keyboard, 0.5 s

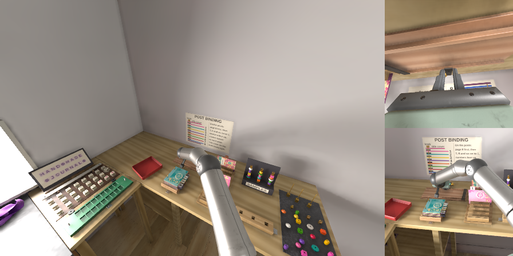R 20 696 826, 38 69 62, -85 -1 53, 19. Base. Camera 735, 0 46 89, 100 0 0

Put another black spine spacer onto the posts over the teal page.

> d25 s19 x6
